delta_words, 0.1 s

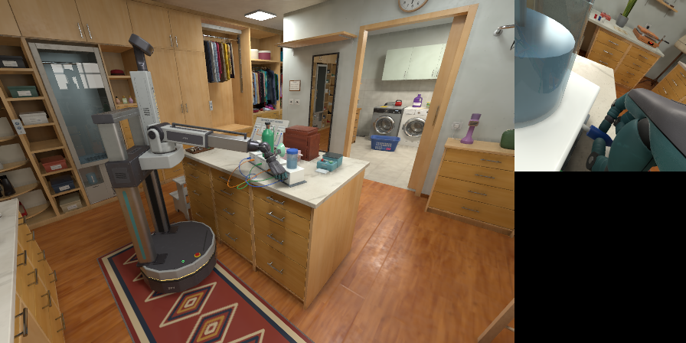R 139 562 1180, 18 98 10, 47 1 -88, 0, tips 18 37 104, 20 60 105, 7 33 70, -8 28 63, -17 31 56. Base. Camera 1475, -1 39 92, 100 3 0

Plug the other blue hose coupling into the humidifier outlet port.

R right 3 up 1 away 2t502514490i501489494m500500500r499501499l501500500
